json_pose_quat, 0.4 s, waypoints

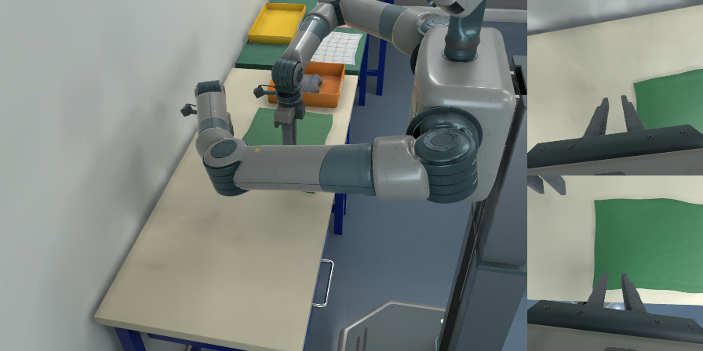R 460 -236 955, 0 -1 -100, -11 -99 1, 30. L 636 -108 950, -1 0 -100, -1 -100 0, 30. Base. Camera 180 1031 1949, 22 -73 -64, -97 -23 -6
{"right": {"position": [0.460, -0.236, 0.955], "rotation": [0.003, 0.999, -0.055, -0.001], "gripper": 0.030}, "left": {"position": [0.636, -0.108, 0.950], "rotation": [0.001, -1.000, 0.006, 0.006], "gripper": 0.030}, "base": [0.000, 0.000, 0.000]}

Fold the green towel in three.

{"right": {"position": [0.461, -0.172, 0.945], "rotation": [-0.002, 1.000, -0.012, 0.000]}, "left": {"position": [0.648, -0.177, 0.944], "rotation": [-0.001, -1.000, 0.010, 0.001]}}
